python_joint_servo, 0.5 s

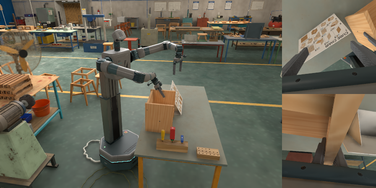R joints 86 -4 -109 104 -131 71 94, 533 201 274, 44 25 -86, -45 89 4, 18. L joints 112 64 -102 105 -79 95 40, 554 424 488, 0 0 -100, 0 -100 0, 128. Torso joints 889. Base. Camera 1539 -1425 1220, -57 70 -44, 78 63 -1
right.servo_j([1.494, -0.064, -1.898, 1.820, -2.293, 1.232, 1.647])
right.gripper.move(0.018)
left.servo_j([1.951, 1.124, -1.785, 1.837, -1.384, 1.651, 0.706])
left.gripper.move(0.128)
torso.move(0.889)
base.move(0.000, 0.000, 0.000)

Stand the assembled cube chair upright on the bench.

right.servo_j([1.493, -0.090, -1.914, 1.808, -2.298, 1.246, 1.636])
right.gripper.move(0.000)
left.servo_j([1.950, 1.124, -1.786, 1.840, -1.385, 1.650, 0.708])
torso.move(0.890)
